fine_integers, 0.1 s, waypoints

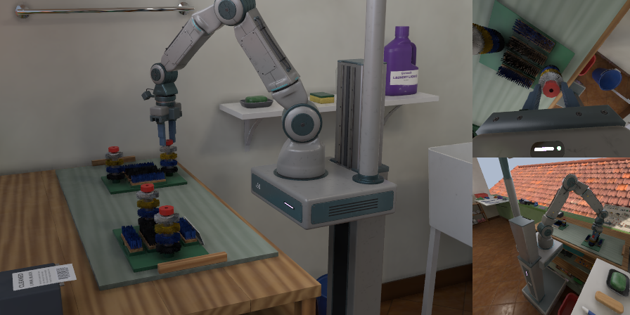R 370 -347 1024, -1 -1 -100, -82 -57 1, 41. Base. Camera 896 1451 1465, -38 -89 -26, -92 40 -2
36973,-34705,102370,27740,-14546,-50,4065,0,0,0

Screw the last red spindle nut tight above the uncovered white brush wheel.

36943,-34678,102366,31104,-3641,-19,4065,0,-1,0
